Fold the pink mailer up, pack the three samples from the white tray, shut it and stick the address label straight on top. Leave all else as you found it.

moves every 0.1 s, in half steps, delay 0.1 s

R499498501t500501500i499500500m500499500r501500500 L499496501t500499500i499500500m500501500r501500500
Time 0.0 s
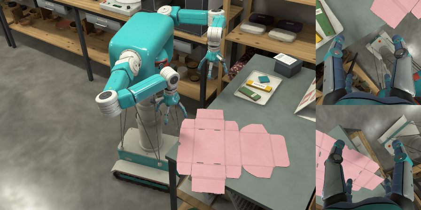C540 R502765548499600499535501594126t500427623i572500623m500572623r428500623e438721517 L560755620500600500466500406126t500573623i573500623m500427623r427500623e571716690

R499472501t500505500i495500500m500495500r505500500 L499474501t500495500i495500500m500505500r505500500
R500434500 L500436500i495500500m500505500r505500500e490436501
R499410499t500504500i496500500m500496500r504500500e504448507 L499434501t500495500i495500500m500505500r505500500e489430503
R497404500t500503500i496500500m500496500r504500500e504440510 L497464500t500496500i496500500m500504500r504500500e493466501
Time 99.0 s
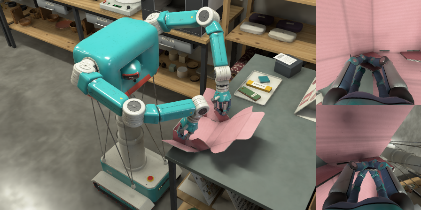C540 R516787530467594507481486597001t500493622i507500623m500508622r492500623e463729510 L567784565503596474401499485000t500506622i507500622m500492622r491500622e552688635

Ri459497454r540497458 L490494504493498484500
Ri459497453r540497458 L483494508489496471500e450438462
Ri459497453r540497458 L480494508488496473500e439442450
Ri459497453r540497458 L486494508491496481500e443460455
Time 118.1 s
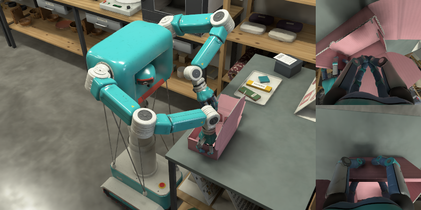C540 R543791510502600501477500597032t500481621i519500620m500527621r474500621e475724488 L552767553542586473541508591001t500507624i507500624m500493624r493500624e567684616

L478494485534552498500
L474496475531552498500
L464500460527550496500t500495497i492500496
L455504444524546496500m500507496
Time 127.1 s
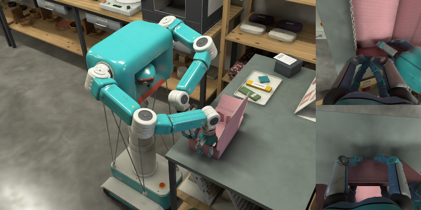C540 R543792510500600500478500598039t500474623i526500623m500527623r474500623e475724488 L526779521528594481594477524000t500507622i508500624m500496619r491500622e545704590

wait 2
L503528503
L503532503
L503536503
L503540503m500498501
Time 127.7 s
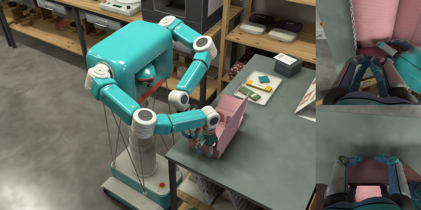C540 R543792510500600500478500598039t500474623i526500623m500527623r474500623e475724488 L526779521528594481594477524000t500507623i508500624m500496618r491500621e545705590

hold
Lt500491495i485500491m500506497r512500495
Lt500478485i468500474m500523483r529500479
Lt500474480i462500465m500529476r535500471
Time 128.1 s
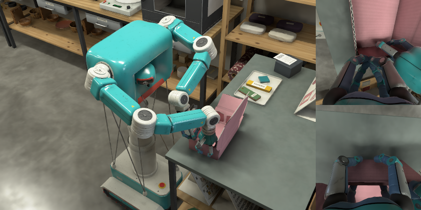C540 R543792510500600500478500598039t500474623i526500623m500527623r474500623e475724488 L526780521528594480594477524000t500506622i509500623m500496618r491500621e545705590

L501536504t500475480i461500465m500529476r536500471
L501524504t500483486i470500476m500520485r528500481
L501512504t500499496i490500492m500500499r508500496
L500498503t500510500i507500499m500485504r492500502
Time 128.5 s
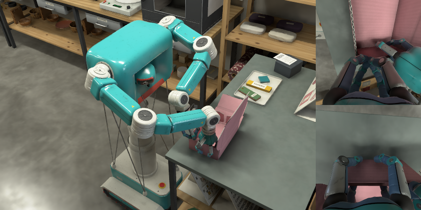C540 R543792510500600500478500598039t500474623i526500623m500527623r474500623e475724488 L527780521528594481594477524000t500506622i509500624m500499618r492500621e545705590

L501484504t500511501i509500500m500484505r490500503
L503464503
L505454509i505500501m500492503r495500501
L520458530r499500500
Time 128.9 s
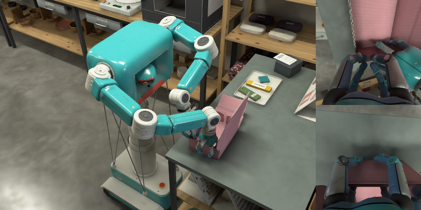C540 R543792510500600500478500598039t500474623i526500623m500527623r474500623e475724488 L527775522527594482594477524019t500516623i516500623m500485622r483500623e547701591

L538466552m500499501
L554474568e560462554
L559478576499500499500e562466562
L558480578496496498500e562472571
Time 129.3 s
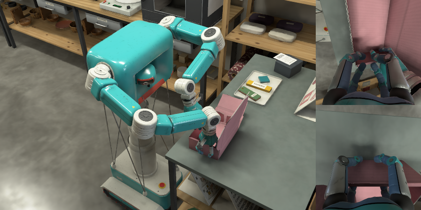C540 R543792510500600500478500598039t500474623i526500623m500527623r474500623e475724488 L535769531528594482594477524021t500517623i517500623m500483623r483500623e556695599

L555482575493488501500
L551486571487478507500
L546488566480468511500
L541490563473460515500
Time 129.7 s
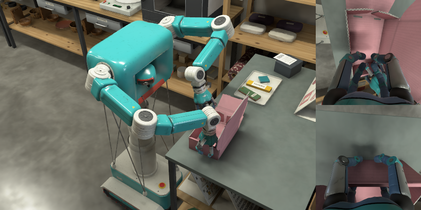C540 R543792509500600500478500598039t500474623i526500623m500527623r474500623e475724488 L547765547528593478592480533021t500517623i517500623m500483624r483500623e569691616

L537490559470454518500
L534492559470452520500
L534492559470452523500
L535492560470452526500e524514604
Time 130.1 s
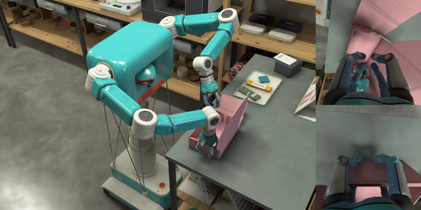C540 R543792510500600500478500598039t500474623i526500623m500527623r474500623e475724488 L556764560525591467577502564021t500517623i517500623m500483624r483500623e579692636

L537492559470454526500
L535490557471454528500
L533492555472458526500
L519494534483474517500
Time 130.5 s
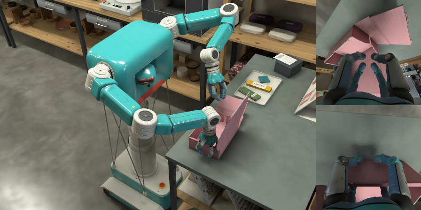C540 R543792510500600500478500598039t500474623i526500623m500527623r474500623e475724488 L564762573521587455547531583021t500517623i517500623m500483624r483500623e582696659

hold
R499498499 L499498499
L500498500
Rt500503500i497500500m500496500r504500500 L504500504500504500500t500504500i504500500m500496500r496500500
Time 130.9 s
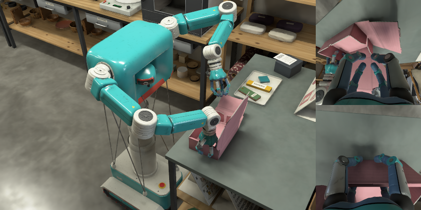C540 R543792509500600500478500598039t500474623i526500623m500527623r474500623e475724488 L566762577520585451535541584021t500517623i517500623m500483624r483500623e582697667

Rt500504500i496500500m500495500 L524510519500526503500t500513500i513500500m500487500r487500500
Rt500504500r505500500 L543520534500548506500t500519500i519500500m500481500r481500500e486490569
Rt500504500i496500500m500495500r505500500 L547520538494550506500e483486566
Rt500504500i496500500m500495500r505500500 L542514532490544504500
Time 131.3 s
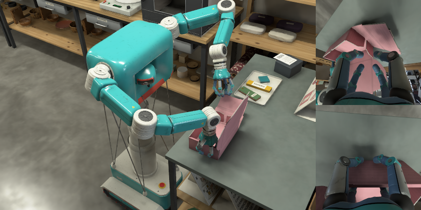C540 R543792509500600500478500598032t500477623i523500623m500523623r477500623e475724488 L571764581509585448549542577042t500529623i527500623m500473624r473500623e581696675

Rt500504500i496500500m500495500r505500500 L538514528491542503500
Rt500504500i496500500m500495500r505500500 L540516528489542503500e493538537
Rt500504500i496500500m500495500r505500500 L540516528484542501500e495558535
Rt500504500i496500500m500495500r505500500 L540518531482544501500e495572535
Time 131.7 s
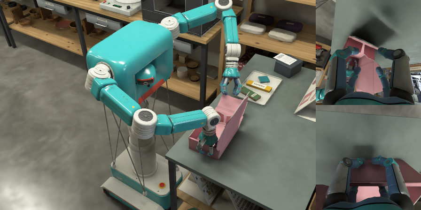C540 R543792509500600500478500598021t500483623i518500623m500517623r483500623e475725488 L581769587487580441570549551060t500537623i536500623m500464624r464500623e578703687

Rt500504501i496500501m500494500r505500500 L542518532479548501500e494580525
Rt500499500i496500500m500498499r501500499 L546522534475548499500e495580513
R499500501i497500500m500500499r500500499 L543528531472544499500
R499502501t500515491i480500488m500479487r521500487 L532532522473536498500
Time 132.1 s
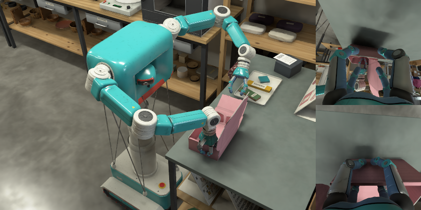C540 R543792509500600500478500598017t500484624i515500624m500514624r485500624e475724488 L591773594467570436582555517060t500537623i537500623m500463624r463500623e577719690

R499504501t500527482i466500472m500464471r536500471 L513542505484522498500
Rt500532475i460500458m500458458r541500458 L495544486493510498500
Rt500530476i461500460m500460459r540500460 L480536470
R497500500 L473522460497500500500
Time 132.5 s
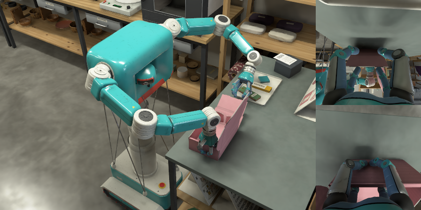C540 R543793510500600500478500598010t500488621i512500622m500512622r489500622e475725488 L593782594458563435583555499060t500537623i537500623m500463624r463500623e577728685

L469500455494500503500
L469482455493500504500e508500479
L470470457499500501500e509486480
L471466458503500497500e510480479
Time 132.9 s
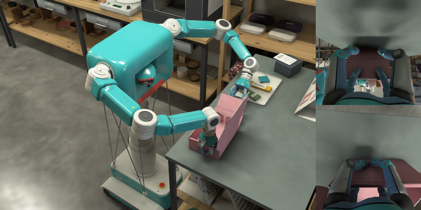C540 R543793510500600500478500598010t500488621i512500622m500512622r489500622e475725488 L586782584456560433582557497060t500537623i537500623m500463624r463500623e579729681

L471464458510500493500
L471466458517500489500
L470468457520500486500
L469470455522500485500
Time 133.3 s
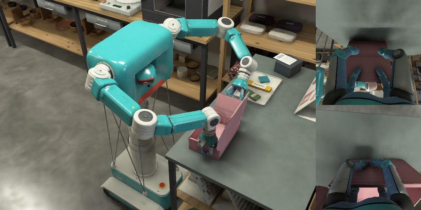C540 R543793510500600500478500598010t500488621i512500622m500512622r489500622e475725488 L581776576459566437585553501060t500537623i537500623m500463624r464500623e581723676

L469476453523500484500
L467480451524500482500
L467486454529500481500e505448415
L473492460534500478500
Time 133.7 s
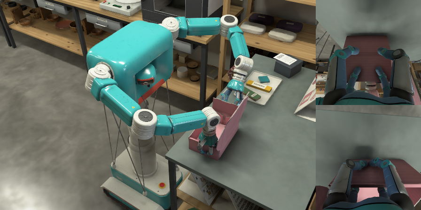C540 R543793510500600500478500598010t500488621i512500622m500512622r489500622e475725488 L575772566468580450590542509060t500537623i537500623m500463624r464500623e584714663

L480498467537500475500r499500501
L484502477533500477500m500499500r498500501
L490502487519500485500r497500501
Ri461501460m500460458r540501459
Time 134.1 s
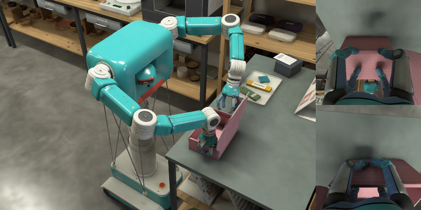C540 R543793509500600500478500598010t500488621i512500622m500512622r489500622e475725488 L570772559484595474596521518059t500537623i537500623m500464623r465500623e582704642

L499500501503500500500m500498500
Lr496500500
L499500501500500500500
Lm500499500
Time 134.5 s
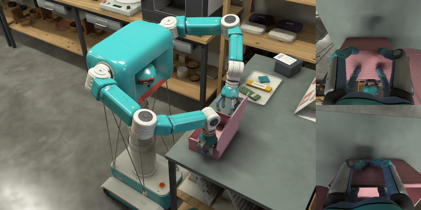C540 R543793509500600500478500598010t500488621i512500622m500512622r489500622e475725488 L570772559484596476596520518060t500537623i537500623m500464623r464500623e582704641

Lr496500501
L497500497503500497500
L492506488517498489500
Rt500528477i461501460m501460458r540501459 L486514480529498481500
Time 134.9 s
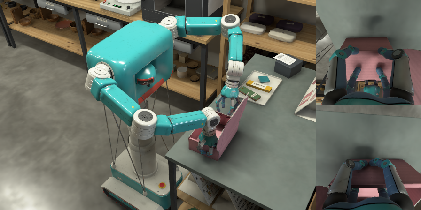C540 R543793509500600500478500598010t500488621i512500622m500512622r489500622e475725488 L570772559486596478596518519060t500537623i537500623m500463623r463500623e581703638

Ri461501460m501460458r540501459 L489522483532500478500
Ri461501460m501460458r540501459 L493528490527500482500
Ri461501460m501460458r540501459 L500532494517500489500
Ri461501460m501460458r540501459 L503532497509500495500
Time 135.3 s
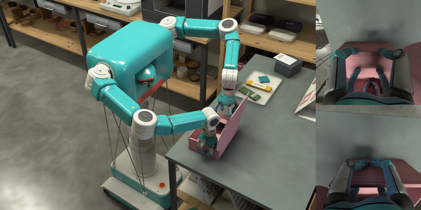C540 R543793509500600500478500598010t500488621i512500622m500512622r489500622e475725488 L568777556498600497598503521061t500537623i537500623m500463623r462500623e577702626

Ri461502460m501460458r540501458 L506532500e495514486
Ri461502461m501460458r540501459 L506530497m500501500
Ri461502461m501460458r540502459 L506528497r499500500
Ri461502460m501460458r540502458 L507530499r501500500
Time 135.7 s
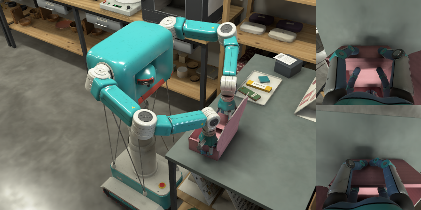C540 R543793509500600500478500598010t500488621i512500622m500512622r489500622e475725488 L569784555500600500598500521061t500537623i537500623m500462623r461500624e575706622

Ri461502460m501460458r540502458 L507528499r502500500
Ri461502460m501460458r540502458 L506522497m500502500
Ri461502461m501460458r540502459 L504512499
Ri461502461m501460458r540502459 Lm500503500r501500499
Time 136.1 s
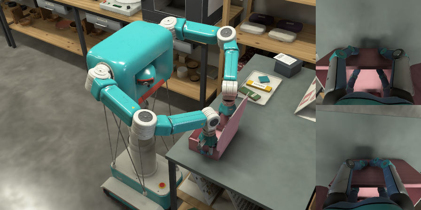C540 R543793509500600500478500598010t500488621i512500622m500512622r489500622e475725488 L570789554500600501598500521062t500537623i537500623m500462623r462500624e575710621

Ri461502461m501460458r540502459 Lr501500499
Ri461502460m501460457r540502458 Lr501500499
Ri461502460m501459457r540502458 Lt500495500i495500500m500501500r505500500
Ri461502460m501459457r540502458 L501500504t500488500i488500500m500500501r512500500
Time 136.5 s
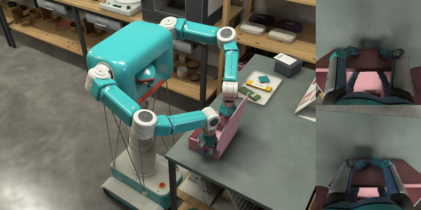C540 R543793509500600500478500598010t500488621i512500622m500512622r489500622e475725488 L571790554500600501598500521061t500537623i537500623m500462623r463500623e575710621

Ri461502460m501459457r540502458 L503500506i488500500m500499500r499500500
Ri461502460m501459457r540502458 L501500507t500491500i487500500m500499500r498500500
Ri461502460m501459457r540502458 L500498506t500499499i497500499m500503499r504500499
Ri461502460m501459457r540502458 L501498504t500487494i481500490m500525492r529500490
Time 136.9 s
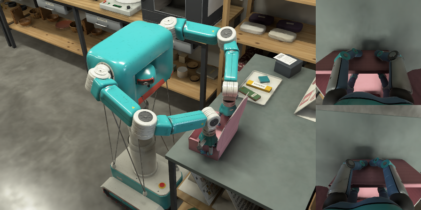C540 R543793509500600500478500598010t500488621i512500622m500512622r489500622e475725488 L571790555500600501598500521051t500526623i525500624m500462623r463500623e575710622

Ri461502461m501459457r540502459 L503498503t500475486i466500477m500542480r546500475
Ri461502461m501459457r540502459 L501498504t500469480i459500466m500545471r546500469
Ri461502461m501459457r540502459 L500498503t500473482m500532479r533500478
R500500503i461502462m501459457r540502459 L497498500t500477485i466500472m500523485r526500482
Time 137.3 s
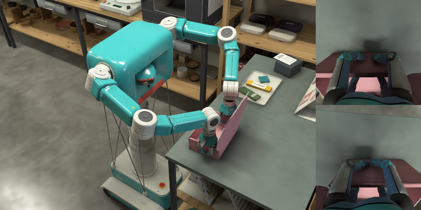C540 R543793509500600500478500598010t500488621i513500622m500512622r489500622e475725488 L572791556500600501598500521012t500514618i514500618m500489614r489500614e576710623

Rt500528478i461502462m501459457r540502459 L499496501
Ri461502462m501459457r540502459 L500496503t500477484i465500471
Ri461502462m501459457r540502459 L501498504m500524483r526500480
Ri461502462m501459457r540502459 L503500506
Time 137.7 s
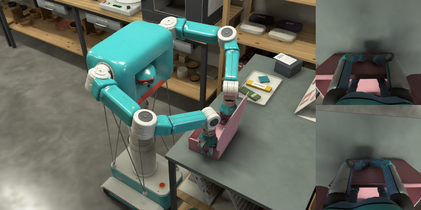C540 R543793509500600500478500597010t500488621i513500622m500511622r489500622e475725488 L572791556500600500598500521012t500514619i514500620m500489615r489500616e576710623

Ri461502462m501460458r540502459 L503500506
Ri461502461m501460457r540502458 Li465500468m500524481r526500478
Ri461502461m501460457r540502458
Ri461502461m501460457r540502458
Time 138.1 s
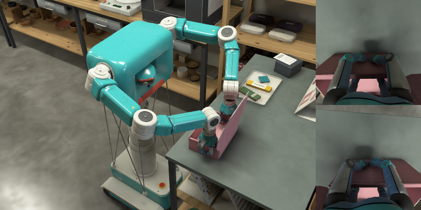C540 R543793510500600500477500597010t500488621i513500622m500512622r489500622e475725488 L572791557500600500598500521012t500514619i514500620m500489616r490500616e576710623

Ri461502461m501460457r540502458
Ri461503461m501460457r540502458
Ri461503461m501460457r540502458
Ri461503461m501460457r540502458 Lt500479485i467500472m500521485r524500482
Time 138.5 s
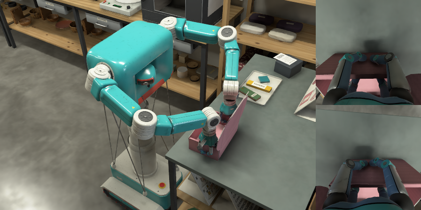C540 R543793510500600500477500597010t500488621i513500622m500512622r489500622e475725488 L572791557500600500598500520012t500514619i514500620m500489616r490500616e576710623

Ri461503461m501460457r540502458 L501502504t500484490i473500480m500515491r517500489
Ri461503461m501460457r540502458 L501504504t500488494i479500487m500508496r511500494
Ri461503461m501460457r540502458 L501506504t500491496i483500490m500504499r507500497
Ri461503461m501460457r540502458 L501508504t500493496i486500492m500501500r505500498
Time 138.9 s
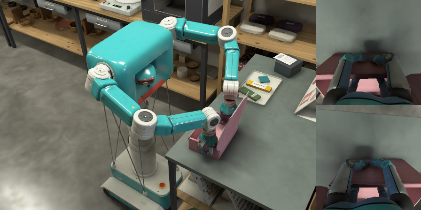C540 R543793510501600500477500597010t500488621i513500622m500512622r489500622e475725488 L572791557500600500598500521013t500515620i515500620m500489616r489500617e576710623

Ri461503461m501460457r540502458 Lt500495497i488500494m500500501r503500499
Ri461503461m501460457r540502458 Lt500496498i490500495m500498501r502500500
Rt501527479i461503462m501460457r540502459 Lt500497499i492500496r501500500
Rt501527479i461503462m501460457r540503459 Lt500498499i493500497m500498501r501500500
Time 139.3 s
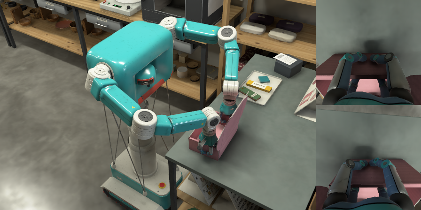C540 R543793510500600500477500597010t500488621i513500622m500512622r489500622e475725488 L572791557500600500598500521014t500514620i514500620m500487617r487500618e576710623

Rt500520487i469502476m501467473r532502474 Lt500499500i495500498
Rt500506497i490501495m501489494r511501494 L501504501i496500499
R499498499t500499500i501500500m500501500r499500500 Lt500500501
Rt500498500i502500500m500502500r498500500 Li497499499m499500500r501499500
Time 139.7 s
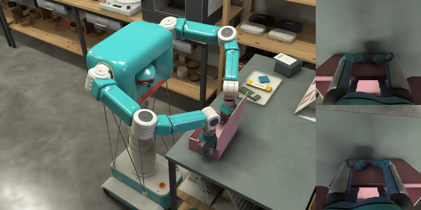C540 R543793510500600500478500597010t500488622i513500622m500512622r489500622e475725488 L572791557500600500598500521016t500514620i513500620m500485618r487500618e576711623

Rt500497500i503500500m500503500r497500500 Li497499499m499500500r501499500
Rt500496500i505500500m500505500r495500500 Lt500500499i497499499m499500500r501499500
Rt500485500i515500500m500515500r485500500 Li498499499m499500500r501499500
Rm500517500r483500500 Li498499499m499501499r501499499
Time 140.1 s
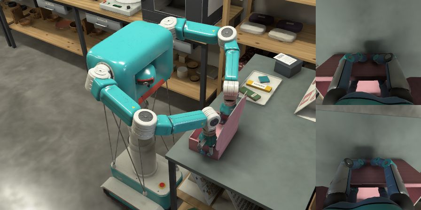C540 R543793509500600500478500598020t500483622i517500622m500517622r484500622e475725488 L572791557500600500598500521017t500515620i513500620m500485618r486500618e576711623

R499492501t500491501i510500501m500512501r488500501 Li498498499m498501499r501498499
R499474501i504500501m500504501r496500501 Li498498499m498501499r502498499
R499454501 Lt500500501i498498500m498500500r502498500
R500446500 Li498498500m498500500r502498500
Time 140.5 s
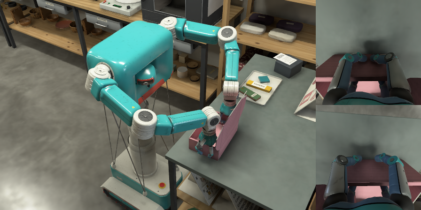C540 R543791509500600500478500598045t500471623i529500623m500530623r470500623e475724488 L573792557500600500598500521016t500515620i513500620m500485618r486500618e576711623

R500446500 Li499498500m498501500r502498500
R500446503e499468496 Li499498500m498501500r502498500
R499452501e500470497 Li499498499m498501499r502498499
R499472501e503484500 Li499498499m498501499r502498499
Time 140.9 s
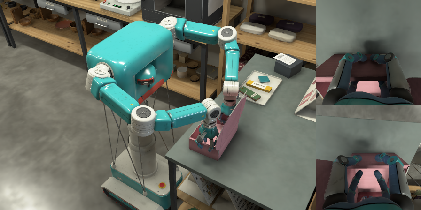C540 R543780509500600500478500597044t500471623i529500623m500529623r471500623e474718487 L573791557500600500598500521017t500515621i514500620m500485618r487500618e576711623

Li499497500m498501500r502498499
Li499497500m497501500r502498499
R499496501 Li499497500m497501499r502497499
R497492511497500497500t500505500i494500500m500494500r505500500 Lt500497499i495497499m497505498r505497498
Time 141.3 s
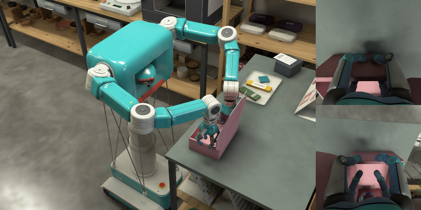C540 R543776509500600500478500598044t500471623i529500623m500529623r471500623e474716487 L573792557500600500598500521017t500515621i514500620m500485618r487500618e576711623

R490480545486500480500 Li495497499m497505498r506497498
R484466582477500464500t500505500i494500500m500494500r505500500 Li496497500m497504499r506497499
R483462599476500460500t500505500i494500500m500494500r505500500 Li496497499m497504499r506497499
R493468600478500466500t500505500i494500500m500494500r505500500 Li496497499m497504499r506497498
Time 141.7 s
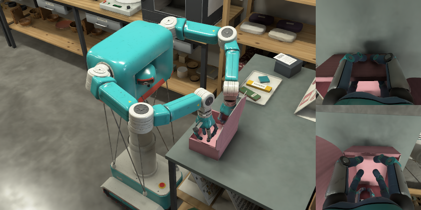C540 R541773518514599491479512597034t500476623i524500623m500524623r476500623e473713485 L573792557500600500598500521015t500515621i514500621m500486617r487500618e576711623

R507480598486502477500t500505500i494500500m500494500r505500500 Li496497498m497504498r506497497
R523490597493502487500t500505500i494500500m500494500r505500500 Li496497498m497504498r506497497
R537500594t500505500i494500500m500494500r505500500 Lt499498500i496497499m497504498r506497497
R546508594503500503500t500505500i494500500m500494500r505500500 Li496497499m497504498r506497497
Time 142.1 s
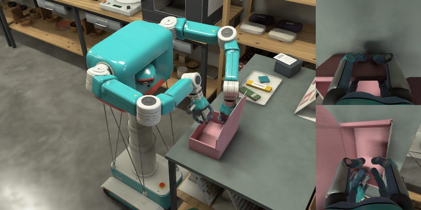C540 R544768543532593480483527595020t500483623i517500624m500516624r482500623e486711498 L573791557500600500598500521015t500515621i514500621m500487618r488500618e576711623

R549510595504500507500t500505500i494500500m500494500r506500500 Li496497499m497504498r506497497
R545512587503500506500t500505500i494500499m500494499r506500500 Li496497499m497504498r506497497
R532520566503498503500t500505500i493500499m500493499r506500500 Li496497499m497504498r506497497
R517526539t500505500i494500500m500494500r506500500 Lt499498499i496497499m497504498r506497497
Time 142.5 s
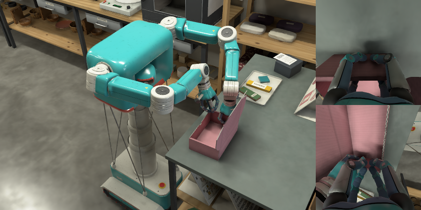C540 R553771560528594481482524595009t500488623i511500624m500511624r487500624e495713513 L573791557500600500598500521015t500515622i514500622m500487618r488500618e576710623

R507516516t500505500i495500500m500495500r506500500 Lt499498499i497497498m497504498r506497497
R501504504500500500500t500505499i495500499m500495499r507500499 Lt499498499i497497498m497504498r506497497
Rt500503499i495500498m500495498r504500498 Lt499498499i497497498m497504498r506497497
Rt500505497i490500495m500491495r508500495 Lt499498499i497497499m497504498r506497497
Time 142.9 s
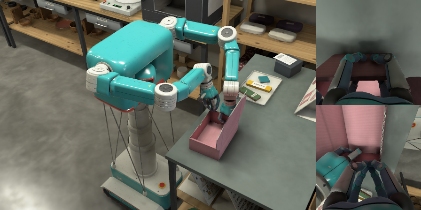C540 R556775565527595482481523595000t500493624i507500625m500507624r492500624e497716518 L573791557500600500598499521015t500515621i514500621m500487618r488500618e576711623

Rt500505497 Lt499498499i497496499m497504498r506497497
Rr508500496 Lt499498499i497496499m497504498r506497497
R499496501 Lt499498499i496496499m497504498r506497497
Lt499498499i496496499m497504498r506497497
R499496501 Lt499498499i497496499m497504498r507497497
R499496501 Lt499498499i497496499m497504498r507497497
Ri492500496m500492496 Li497496499m497504498r507497497
Li497496499m497504498r507497497
R500502503 Li497496499m497504498r507496497
R498512504500496500500r507500497 Lt499498499i497496498m497504498r507496496
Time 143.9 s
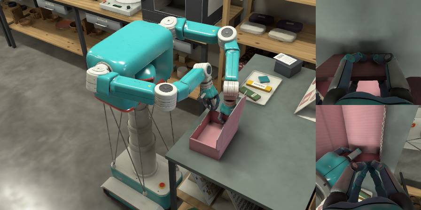C540 R556774565527595482481523595000t500493623i507500625m500507624r492500624e497716518 L573791557500600500598500521015t500515621i514500622m500487618r488500618e576711623

R498518504m500493496 Lt499498499i497496498m497504498r507496496
R500518503 Li497496499m496504498r507496497
R500518500t500504498i493500496r507500496 Lt499498499i497496499m497504498r507496496
R500518500e499502499 Lt499498500i497496499m497504498r506496497
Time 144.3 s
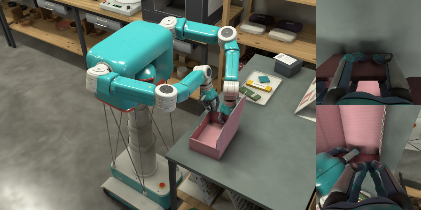C540 R556778566528594483480523595000t500493623i507500625m500506623r492500624e497718519 L573791557500600500598499521015t500515621i514500621m500487618r488500618e576711623

R499520499e499504499 Lt499498499i497496499m496504498r507496496
R499526499r506500497 Lt499498499i497496499m496504498r507496496
R499526499 Lt499498499i497496499m496504498r507496496
R497526497m500496498 Lt499498499i497496499m496504498r507496496
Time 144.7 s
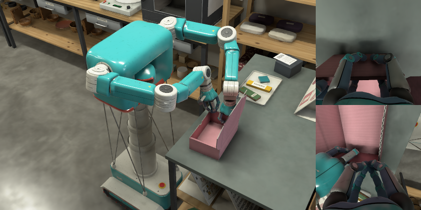C540 R556779566529594483480523595000t500493623i508500625m500504622r492500623e497718519 L573792557501600500598499521015t500515621i514500621m500487618r488500618e576711623

Ri493500496 Lt499498499i497496499m496504498r507497496
Lt499498499i497496499m496504498r507497496
Rr506500498 Lt499498499i497496499m496504498r507497496
Rr505500498 Li497497499m497504498r507498496
Ri493500496 Lt500499500i499498500m498502500r503498499
Rm500497498 Lt500501500i501500500m500499500r499500500
